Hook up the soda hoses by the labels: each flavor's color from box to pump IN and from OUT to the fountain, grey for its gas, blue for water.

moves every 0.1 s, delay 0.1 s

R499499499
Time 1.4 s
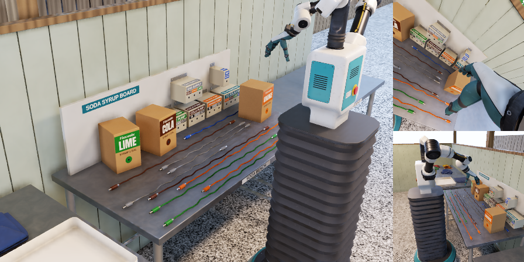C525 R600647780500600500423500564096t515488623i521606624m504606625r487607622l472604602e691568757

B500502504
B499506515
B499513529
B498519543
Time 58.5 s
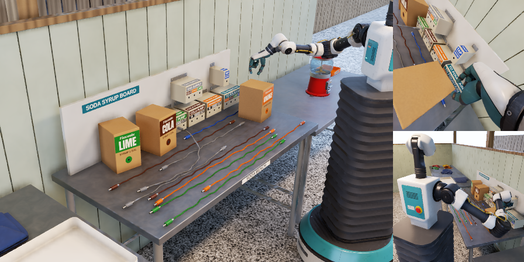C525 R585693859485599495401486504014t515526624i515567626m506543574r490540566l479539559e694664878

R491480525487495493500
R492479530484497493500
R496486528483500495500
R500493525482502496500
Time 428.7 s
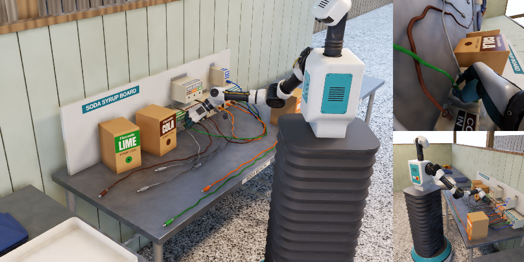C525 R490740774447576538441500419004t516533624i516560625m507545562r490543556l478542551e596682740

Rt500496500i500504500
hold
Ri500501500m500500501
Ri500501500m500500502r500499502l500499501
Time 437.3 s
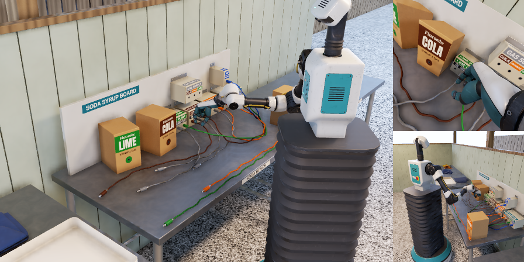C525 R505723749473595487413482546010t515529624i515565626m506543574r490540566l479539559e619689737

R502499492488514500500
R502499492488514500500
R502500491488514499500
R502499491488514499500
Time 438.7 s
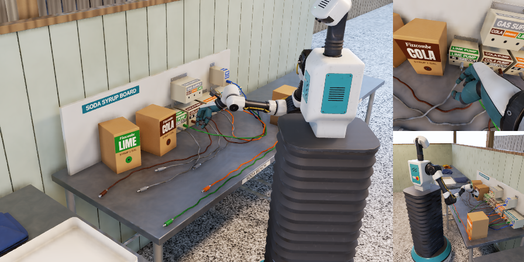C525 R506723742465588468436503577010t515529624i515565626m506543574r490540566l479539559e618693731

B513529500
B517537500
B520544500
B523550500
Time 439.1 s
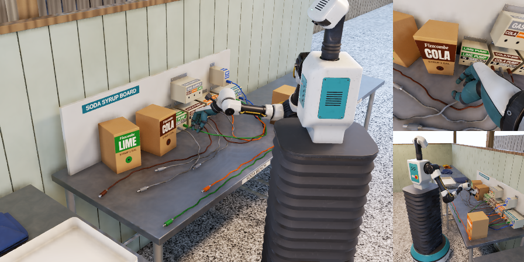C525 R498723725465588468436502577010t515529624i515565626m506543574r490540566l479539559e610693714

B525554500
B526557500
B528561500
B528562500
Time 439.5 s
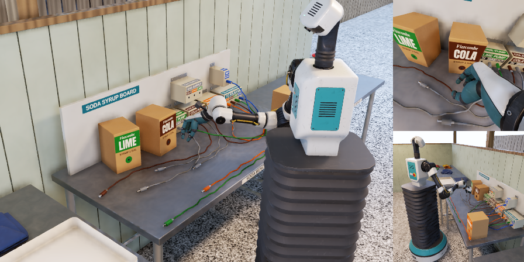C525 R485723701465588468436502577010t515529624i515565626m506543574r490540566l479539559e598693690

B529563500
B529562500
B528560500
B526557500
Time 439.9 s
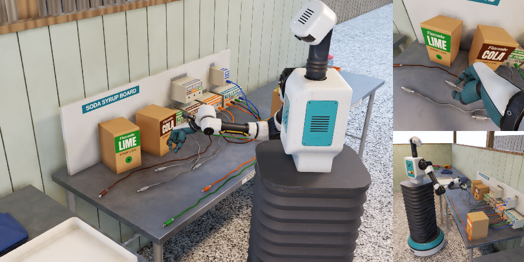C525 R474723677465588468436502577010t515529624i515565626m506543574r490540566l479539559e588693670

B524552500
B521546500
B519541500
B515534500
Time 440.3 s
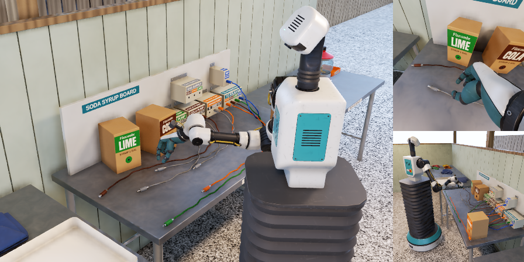C525 R462723654466588468436503577010t515529624i515565626m506543574r490540566l479539559e575693643

B511525500
B508517500
B504508500
hold
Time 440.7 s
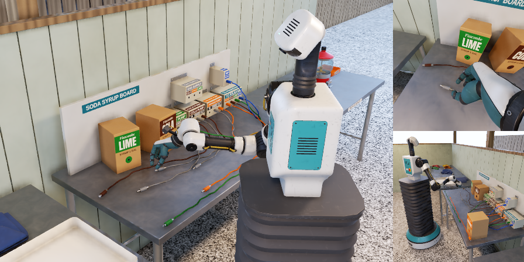C525 R458723645466588468436502577010t515529624i515565626m506543574r490540566l479539559e571693635

hold
hold
hold
hold
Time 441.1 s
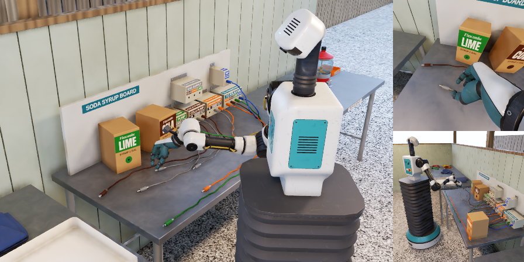C525 R459723647465588468436503577010t515529624i515565626m506543574r490540566l479539559e571693635

hold
hold
hold
R500502500
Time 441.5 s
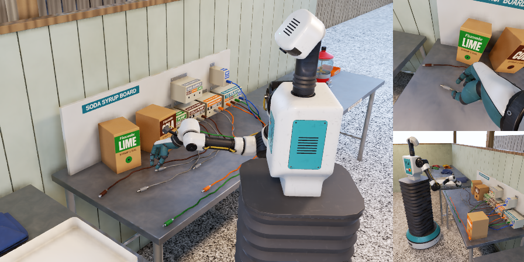C525 R458723646465588468436502577010t515529624i515565626m506543574r490540566l479539559e571693635

R496516503
R492530507
R492533508
R494527507
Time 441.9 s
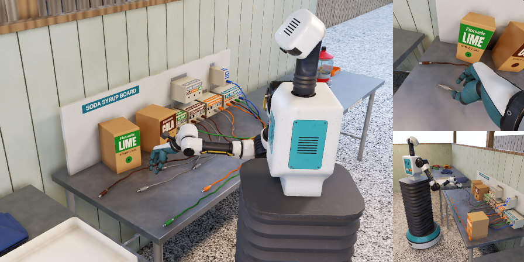C525 R456734649466588468436503577010t515529624i515565626m506543574r490540566l479539559e568695630

R496520506
R497514505500501500500
R498507503
hold
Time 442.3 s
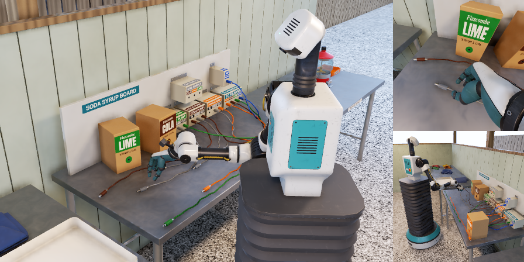C525 R454741651465588468436503577010t515529624i515565626m506543574r490540566l479539559e566696628

hold
hold
R495503494t500499500i499501500
R489507489
R485509486500501500500
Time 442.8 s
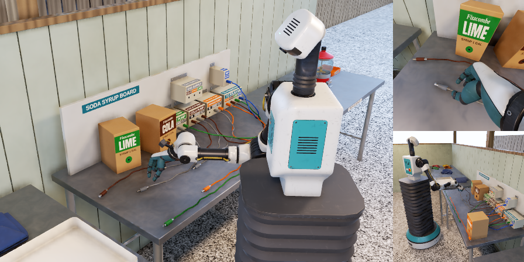C525 R453742650465588468436503577011t515528624i515565626m506544574r490540566l479539559e563698625

R486509487
R489511490501501500500
R493511493
R496509495
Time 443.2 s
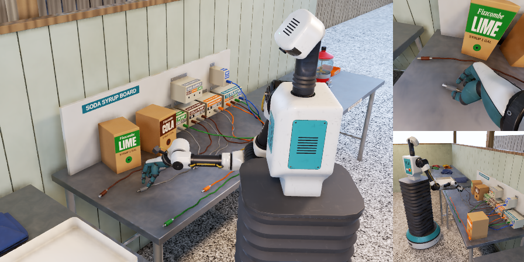C525 R447747645465588469437503578012t515528624i515566626m506544574r490540566l479539559e557700618

R499507498
R500505498
R500504499
R500503499
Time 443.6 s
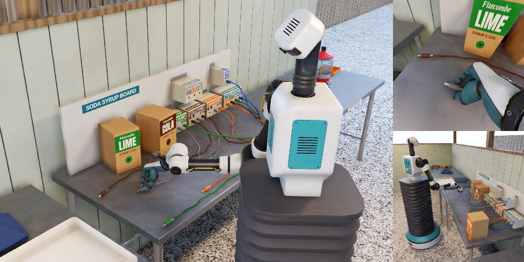C525 R447750645465588469437502578012t515528624i515566626m506544574r490540566l479539559e556700617

R500503499
Ri500501500
hold
hold
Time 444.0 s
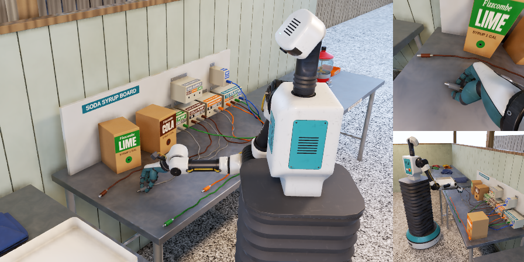C525 R446751645464588469437502578011t515528624i515565625m506544574r490540566l479539559e556700617

Rt500505500i500496500
hold
Rt500505500
Rt500505500i501495500
Rt500505500
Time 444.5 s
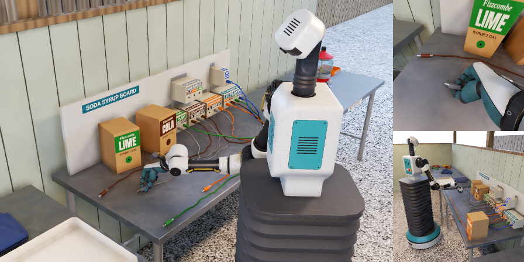C525 R446751645464588469437502578005t516532625i515562625m506544574r490540566l479539559e556700617

Rt499503500i500499500
Rt500511496i501490496m500500499r500501499l500501499
Rt501521491i503479491m500500497r500500497l500500498
Rt503529487i506472487l501500497
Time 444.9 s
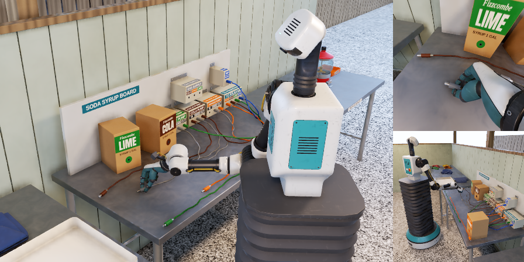C525 R446751644465588469437502578003t516534624i516559625m506544573r490540565l479539558e556700617

Ri505474488m500500497r500500497l501500497
Ri505474488m500500497r500500497
Rm500500497r500500497l500500498
Rm500500497r500500497l500500498
hold
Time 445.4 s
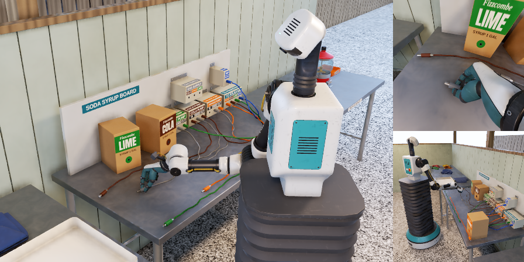C525 R446751645465588469437502578002t516535624i516559625m507544569r491540560l479539555e556700617

Rm500500497r500501497l500501498
R502492499
R505475500
R509460501500502500500t502525490i504477490m500500497r499501499l500501499
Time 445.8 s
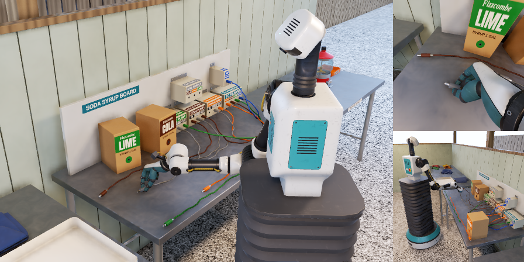C525 R447747645465588469437502578002t516535624i516559625m507544566r491541557l479540553e558700618

R514457501500504500500t501521492i503480492r499501499l500501499
R518458501500506500500t501518493i503483493l500501499
R520459501500507500500t502521492i504480492m500501499r500501499l500501499
R521460501500507500500t502524490i504477490
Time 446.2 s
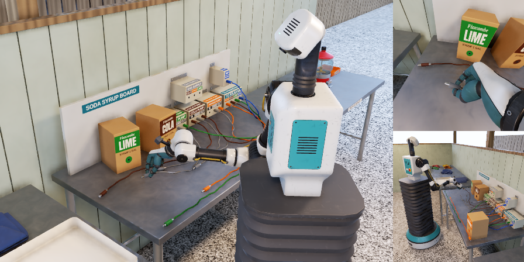C525 R453732646463588472443502582002t515535624i516559625m507544563r490542557l478541552e564699623

R521461502500507500500t503526489i504474488r500502499
R522460502500507500500t504527488i502473487
R522460502501507500500t507527488
R517469501501506500500
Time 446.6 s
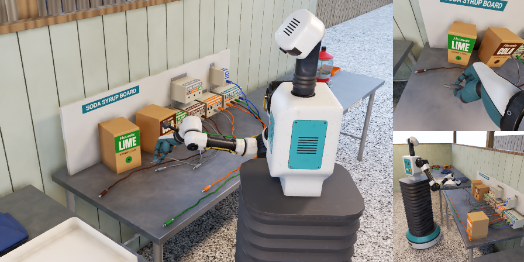C525 R463713647459588477453501588002t513535624i516559625m507545563r490543556l478542551e573693635

R507485500
R501496499t506525490i504477490
Rt505517494i503485494m500500499
R499499499t504512496i501489496
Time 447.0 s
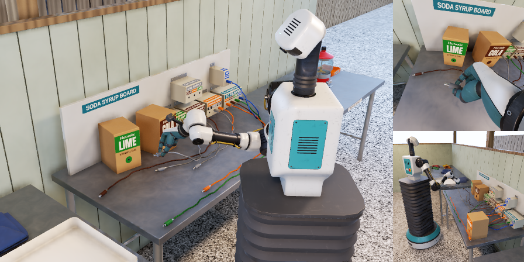C525 R466709647458588478456501590002t515535624i518559625m507545563r490543556l478542551e574691638

hold
hold
R499499500
hold
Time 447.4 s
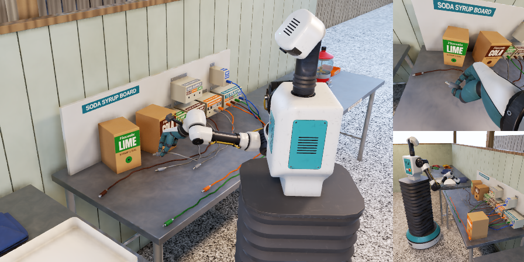C525 R465710648458588478456501590003t517535624i516560625m507545562r490543556l478542551e574691638

hold
hold
hold
B500499499
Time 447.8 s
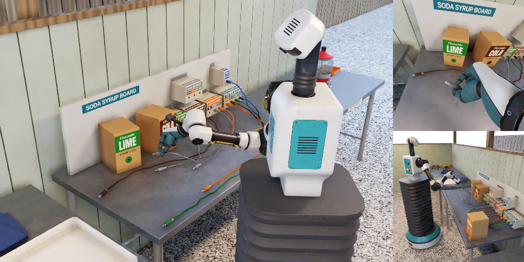C525 R465710648458588478456501590003t517535624i516560625m507545562r490543556l478542551e574691638

B499494497
B497488494
B496481490
B495476486
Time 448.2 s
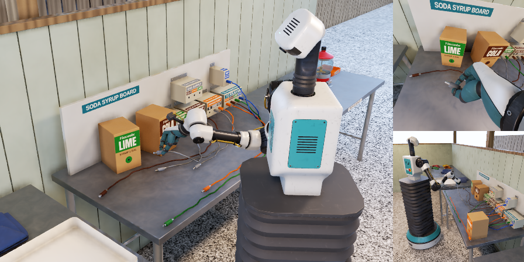C525 R468710654458588479457501590003t517535624i516560625m507545562r490543556l478542551e577690643

Rt500512496m500500501 B493470483
B492466482
B492462480
B491460478
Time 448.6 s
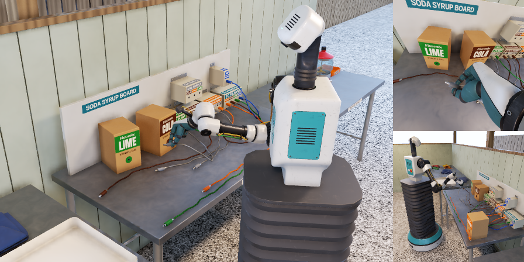C525 R478710674457588481462501593003t517534624i516560625m507545563r490543556l478542551e586690657

B490458476
B490457476
B490456476
B491458477
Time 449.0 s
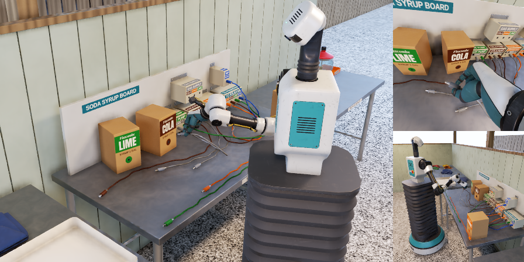C525 R493710700456588484469501595003t517534624i516560625m507545563r490543556l478542551e599691674

B491460477
B491463479
B492466481
B494470484
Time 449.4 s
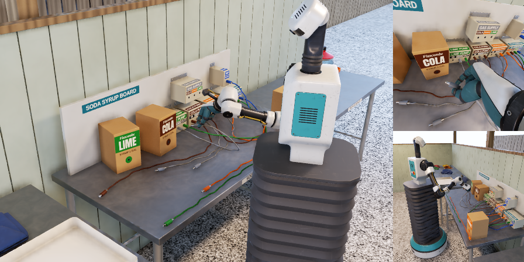C525 R507710721455588487475501597003t517535624i516560625m507545563r490543556l478542551e612691688

B495475487
B496481490
B497487493
B499494496
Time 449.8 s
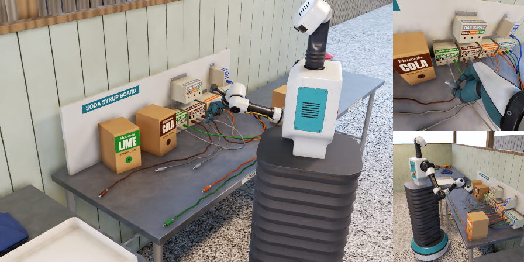C525 R516710732454588489479501598003t517535624i516560625m507545563r490543556l478542551e618691695

hold
Rt499512496
hold
hold
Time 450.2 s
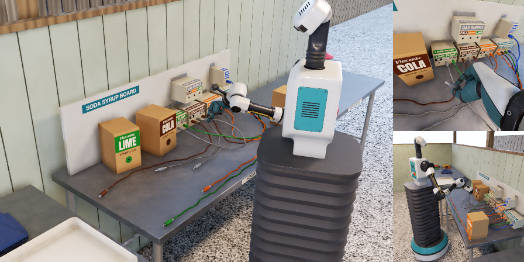C525 R515709732454588489479501598003t516535624i516560625m507545563r490543556l478542551e619691696

hold
hold
hold
hold
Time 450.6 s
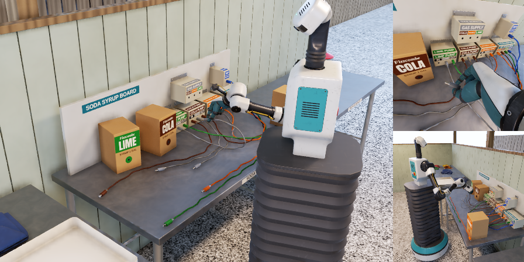C525 R516710732454588489479501598003t516535624i516560625m507545563r490543556l478542551e619691696

hold
hold
hold
R501487512500507500500
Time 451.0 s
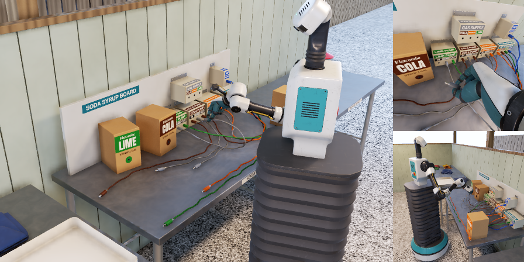C525 R516710732454588489479501598003t516535624i516560625m507545563r490543556l478542551e619691696

R503476525500515500500
R503472532501518500500t500513496i503485495
R503477534501518500500
R504483536500518500500t499512496i502487495
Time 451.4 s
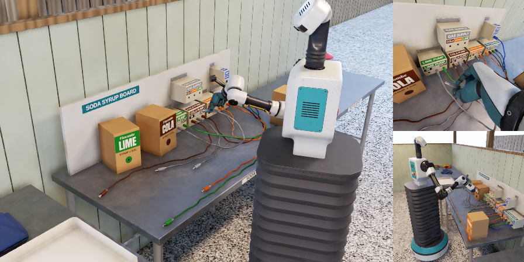C525 R517701743453588499499501600003t516534624i516560625m507545563r490543556l478542551e616687702

R505489538500518500500i501488496
R505496538501518499500t500513496
R505500539501518499500
R505503539501519500500t502515495i503484494
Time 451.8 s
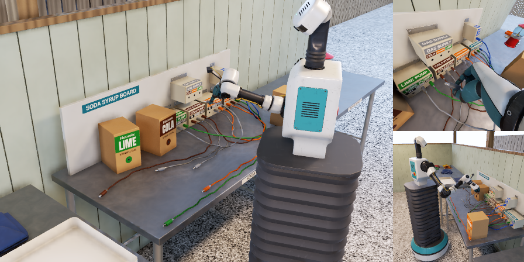C525 R520698763455588512529501596003t515534624i516560625m507545563r490543556l478542551e606684707

R505504540501519500500t502518494i503481493
R504504539501518500500t502521492i504479491
R502504539501518500500t503524491i505477490
R498504537501516500500t503526489i505474488
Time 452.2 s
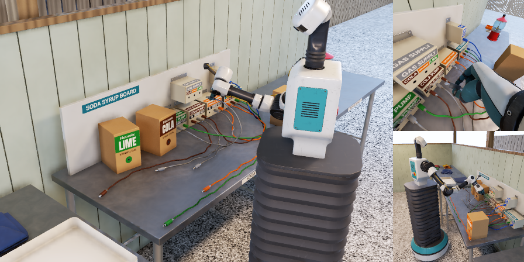C525 R521700779459588523551501586002t515534624i516559625m507545563r490543556l478542551e597683707

R492504532501513500500t503528488i505473487
R488503524501508500500
R486502515
R488500510
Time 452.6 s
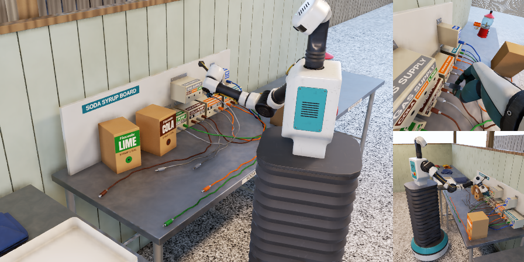C525 R518703792464588529564501577002t515535624i517559625m507545563r490543556l478542551e581679706

R491499507t504524490i503476489
Rt503516495i501484494m500500499
R499498500t503511497i500488496
hold
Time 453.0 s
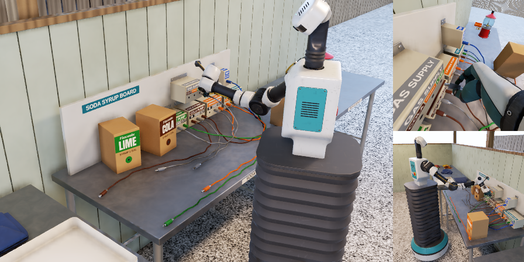C525 R515703795464588530564500577003t515534624i516559625m507545562r490543556l478542551e574676705

hold
R501498498t502513496m500500501
hold
hold
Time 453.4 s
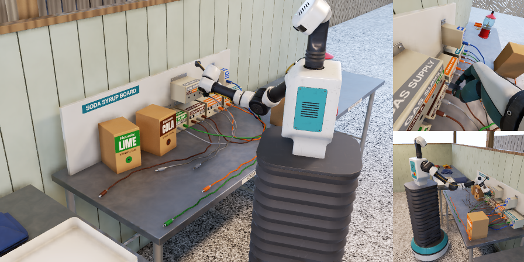C525 R515703795463588530564500577003t516534624i516559625m507545563r490543556l478542551e574676705

hold
R499497501497500496500
R496496503495500493500
R495495503496500495500
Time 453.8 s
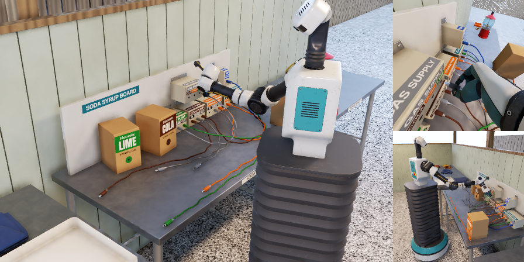C525 R514703796468591526564500577003t516534624i516559625m507545563r490543556l478542551e569673706

R497497501
R498498501
R499498501
R499497500
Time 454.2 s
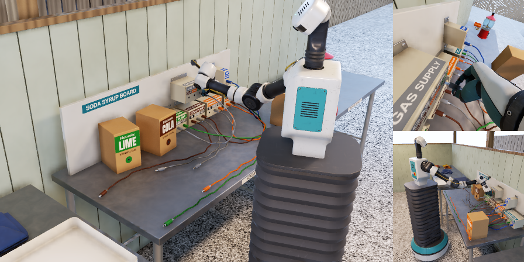C525 R513703797470592525564500577003t516534624i516559625m507545563r490543556l478542551e566670706

R499497500
R499498500
R499498500
hold
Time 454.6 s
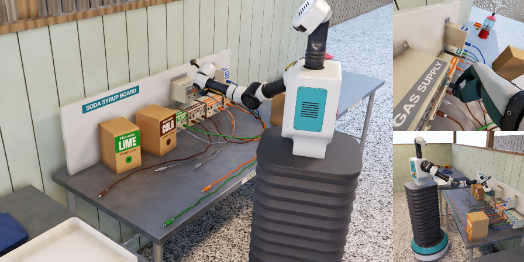C525 R512703798469592525564500577003t516534624i516559625m507545563r490543556l478542551e565669706

hold
R499497500500502500500
R497497501500504500500
R495497501500504500500
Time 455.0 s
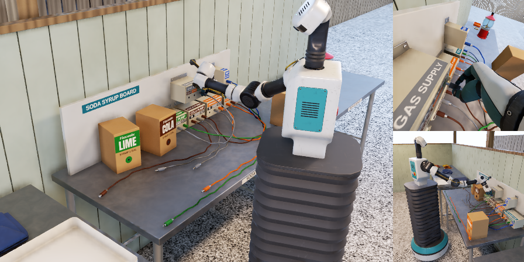C525 R511703798470592525565500576003t515534624i516559625m507545563r490543556l478542551e564668706

R495498500501503500500t503515495i502486494
R494498501t505517494i503483493
R494499501500501501500t506519493i504481492
R495498501t507520492i504479491
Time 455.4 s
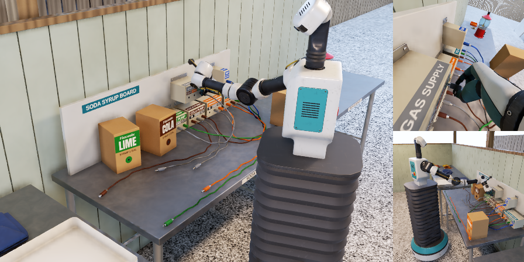C525 R510703799471592527568500573002t514535624i516560625m507545563r490543556l478542551e559664705

Rt506522491i504477490
hold
hold
hold
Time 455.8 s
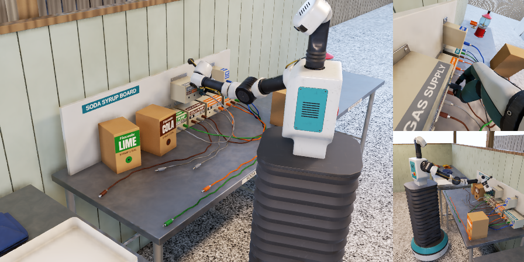C525 R510703799471592527569500573002t514536624i516560625m507545563r490543556l478542551e558663705

R499500499
R501501498
hold
R500500499
